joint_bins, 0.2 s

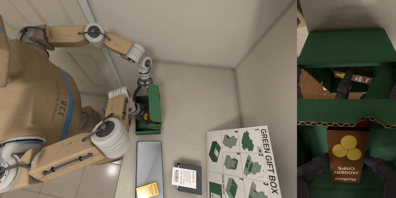R joints 100 3 -119 94 -67 -16 105, 457 -126 891, 39 -10 -91, 24 97 0, 51, tips 0 -33 146, 0 34 147. L joints 90 -5 -115 42 -49 40 -42, 476 -11 905, -12 -49 -87, 97 -23 0, 126, tips 0 81 142, 0 -77 145. Torso joints 522. Base. Camera 422 -360 1670, 8 40 -91, 96 -28 -4

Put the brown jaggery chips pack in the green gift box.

123 127 126 124 130 125 126 73 128 123 129 128 133 130 128 128 128 128 128 128 128 255 128 128 128 128 128 128 128 128 128 128
